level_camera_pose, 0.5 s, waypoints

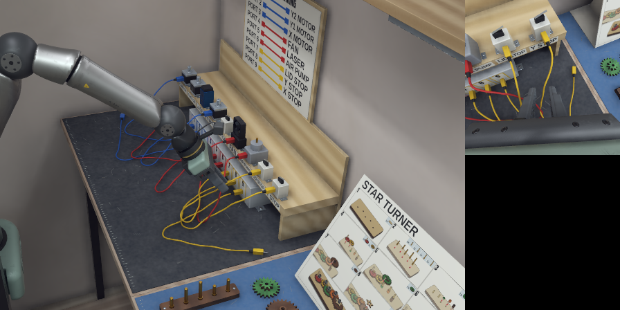R 14 880 1242, 58 81 6, 10 0 -100, 22. Camera 1025, 2 54 84, 100 -4 0
R503720560558581506510500400022

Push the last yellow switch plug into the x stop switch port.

R512725543558582501503500400022
